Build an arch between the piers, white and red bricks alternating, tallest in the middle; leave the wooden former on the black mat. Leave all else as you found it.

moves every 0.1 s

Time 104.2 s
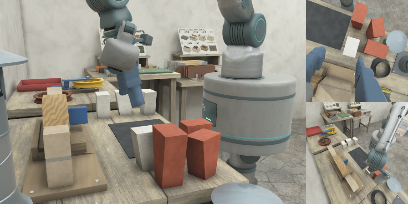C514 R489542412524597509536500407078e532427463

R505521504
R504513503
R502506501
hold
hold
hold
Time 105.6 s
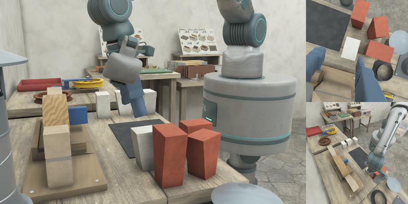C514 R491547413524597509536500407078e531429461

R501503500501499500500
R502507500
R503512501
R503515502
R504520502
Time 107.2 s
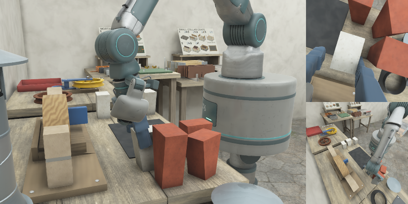C514 R493568414524597510537501407078e526439456

hold
hold
hold
hold
hold
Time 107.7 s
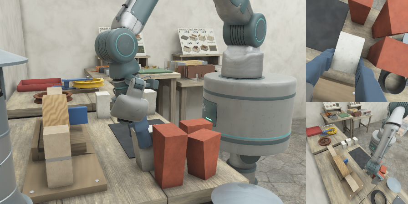C514 R493567414524597510537500407056e526439456

hold
R501493501
R500485502
R499469503499499500500
R496457506497498499500
R489450512491495498500
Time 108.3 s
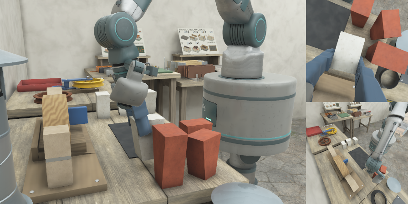C514 R493557415524597507538498408056e529432460

R483450518485491497500
R479454524480487497500
R476459527479485497500
R473462529479485499500
R472465531479485501500
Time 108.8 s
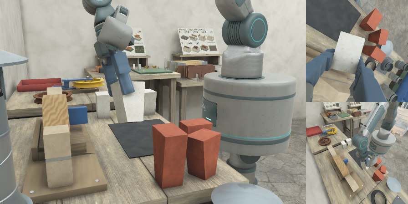C514 R480534427530593478557464426056e528419481

R472468534480485502500
R470471535482485504500
R468474536483486505500
R468476536483486506500
R468479538484486508500
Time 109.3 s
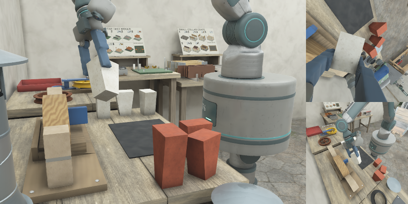C514 R463520446533583455577449461056e521418498

R467481539486486509500
R466484539487487510500
R466488540488487511500
R466490540490487512500
R465493540491487513500
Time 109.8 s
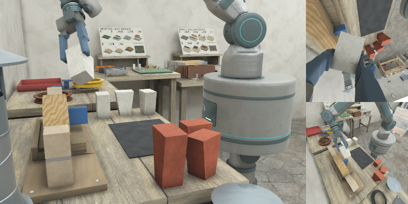C514 R444513468531577444591460495056e511426510

R465497540492488514500
R465501540493488514500
R466506540495487515500
R467512539497487515500
R469520536498489515500
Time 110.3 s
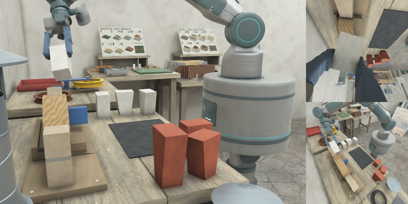C514 R424516490525577442596485522056e500440521

R472527531499490514500
R480534521500493510500
R489536510500496506500
R497528502
R501516499
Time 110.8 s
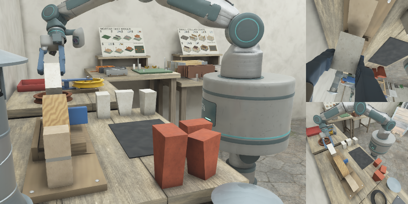C514 R414534500520580444594500533056e493455526

R502505498
hold
hold
hold
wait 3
R502497498
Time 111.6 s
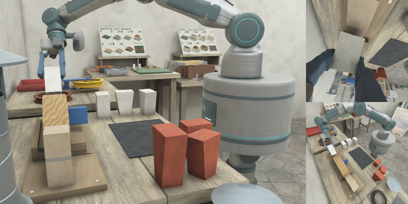C514 R414536500520580444594500533056e492456526

hold
hold
hold
R502501500
R503505500500500501500
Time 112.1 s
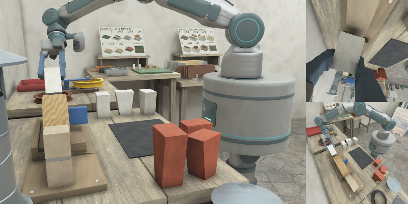C514 R415537500520580444594500533056e492455526

R503509500
R502510500
R502509500
R502506500
R502503499
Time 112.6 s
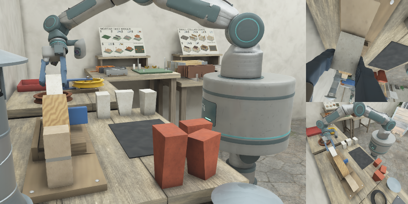C514 R415543500520581444594500533056e491457526

R502502499
hold
R501499499500500501500
hold
hold
hold
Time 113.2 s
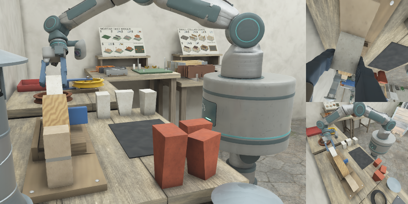C514 R415544500519581445594500533056e491458526

R501500498499500500522
hold
hold
R501500499
hold
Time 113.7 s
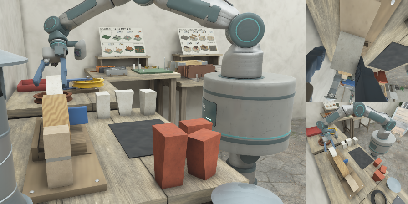C514 R415544500519581444594500533078e491458526

hold
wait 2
R503494502
R503487505
R502476509
R500467512
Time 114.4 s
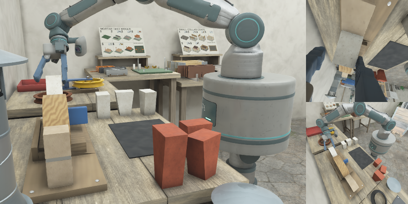C514 R415539502519581444594501533078e492455527

R498461514
R498461515503500501500
R505468516512499502500
R513476517522499503500
R520486515527499503500
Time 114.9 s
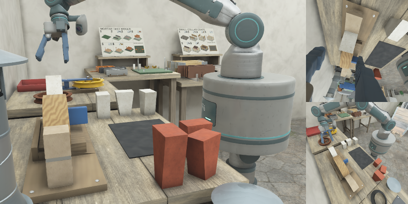C514 R417522511517589458594498533078e498444526

R523495514529499504500
R524502513529499505500
R526504512529500505500
R528506512529500505500
R529508512529499506500
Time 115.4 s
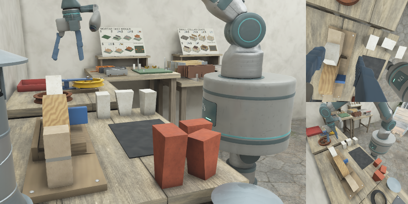C514 R429523519508599509595489529078e513424514

R532511513529499507500
R535514514528500508500
R538519515526500510500
R539525516523500511500
R534531517517500511500
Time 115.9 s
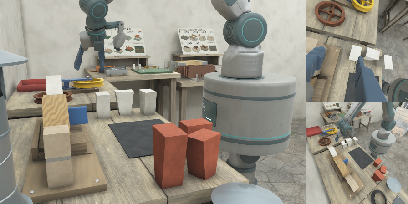C514 R448532527493583555597493523078e523416504

R526535517511499510500
R515535516505499506500
R506531514
R501522511
R500514507
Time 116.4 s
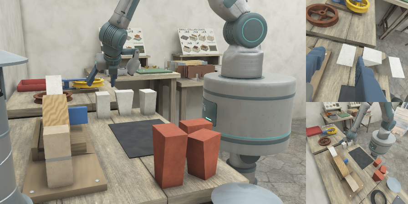C514 R454550535484576563597500524078e516421503

R501506503
R501501501
hold
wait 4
R501499501
R500499501
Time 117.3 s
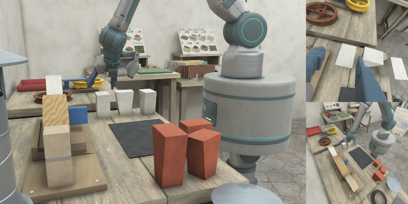C514 R454551536484576563597500524078e515423504

hold
hold
hold
R500503501500498501500
R498507501500497501500
R498511504500498501500
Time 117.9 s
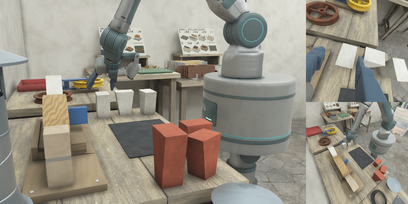C514 R453553536482576562597501526078e514424504

R498514506
R498519509500499500500
R498522511
R498523511
R498521509
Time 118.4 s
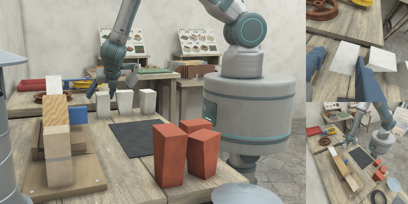C514 R451564541482576562596501527078e507431506

R498515506
R498509504
R499505503
R500504502
R500502501
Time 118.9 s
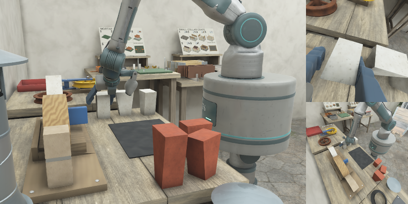C514 R450570544481576562596501527078e503436507

hold
R501499500
R501499500500500500468
hold
hold
hold
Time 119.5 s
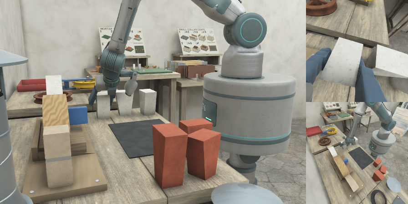C514 R450571544481576562596501527060e503436507

hold
hold
hold
hold
R501492500
R501484499
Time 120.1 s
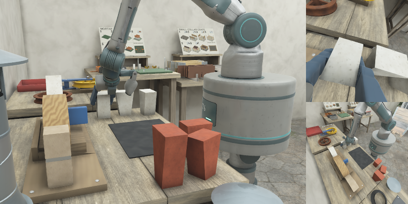C514 R450569544482576562596500528059e503436507

R500470496500501502500
R500458490500504505500
R497454479500510510500
R496458469500515515500
R494465464500519518500
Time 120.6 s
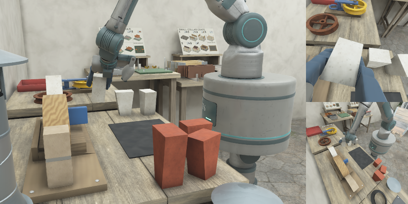C514 R449549534480573565598517511059e513424502

R494471464499521520500
R495475464498521521500
R495477463497520522500
R495479461496520522500
R495480460495520521500
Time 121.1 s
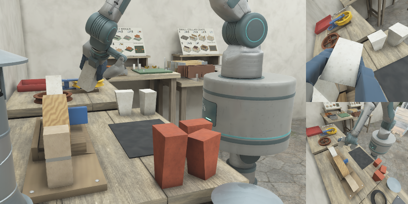C514 R446538513480569569580552471059e518423491

R494482460494520521500
R494483460493520521500
R495485460493520520500
R495485459492520520500
R494487459491520520500
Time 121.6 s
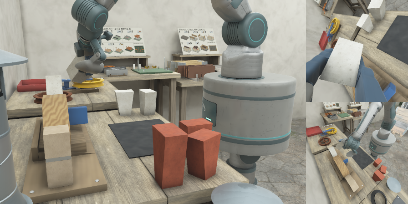C514 R442530490480571567538569438059e521424482

R494488459491520519500
R495489459490520518500
R495490459490521517500
R494491460489521517500
R494493459488521516500
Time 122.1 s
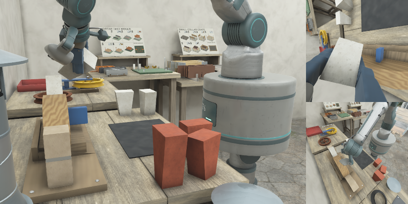C514 R439526467482578560487558420059e521429474

R495493459488522515500
R495494459488522514500
R494495460487522513500
R494497460486523512500
R495499461486523510500
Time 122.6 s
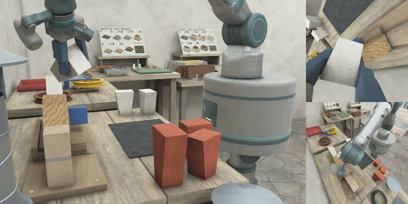C514 R436525443486588545441529425059e519436467

R495500460486523509500
R495502461486524508500
R495504461486524507500
R494510460485523505500
R494516460486522503500
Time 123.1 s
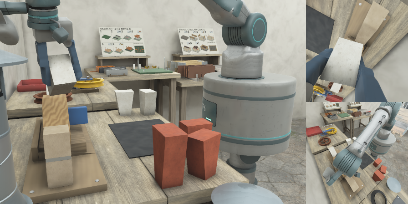C514 R433529420492597525411504455059e514447461

R495525469490516502500
R497531480494510501500
R499525493
R500515501
R501505504
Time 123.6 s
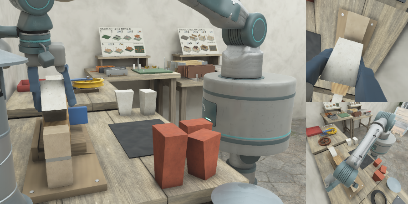C514 R431543412493598518406499467059e510459457

R501500503500500500500
hold
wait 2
R502496502
R502497502
R502501502
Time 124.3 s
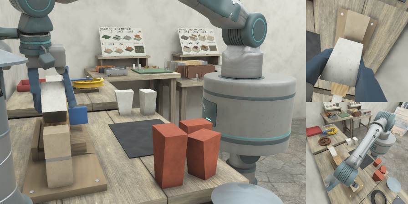C514 R431543412493598517406499467059e510459458

R502506502501500499500
R502509502
R502510502501500500500
R502507502
R502505502
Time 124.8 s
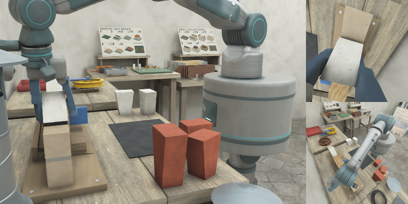C514 R431550412493598518406499467059e510462457

R501504502
R501503502
hold
hold
hold
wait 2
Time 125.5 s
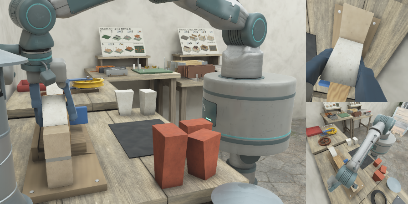C514 R431552412493598518406499467059e509463457

R502500502500500500519
hold
R502499502501500500500
R502499502
hold
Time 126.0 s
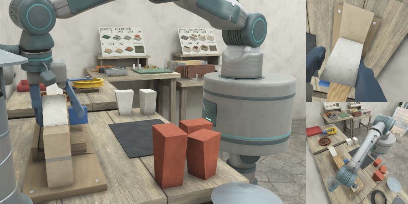C514 R431552413493598518406499467078e509463457

hold
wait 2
R500493501
R498485499
R499473497
R501463497
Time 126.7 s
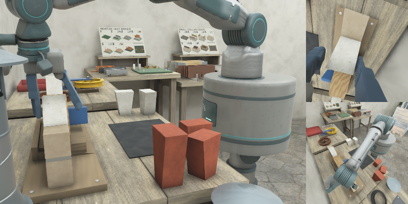C514 R431544411493598518405499467078e509463456

R503456496
R507455496498498500500
R520461497495491497500
R533469499491484494491
R539479500487479494500
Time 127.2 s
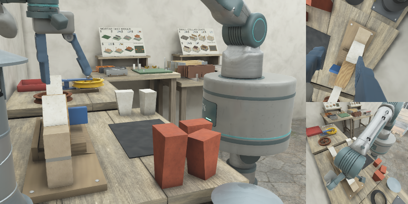C514 R440524409496600508413500452078e516446460

R540487500484478495500
R542492500482478498500
R545494500481478500500
R549496501482478503500
R551498501483478507500
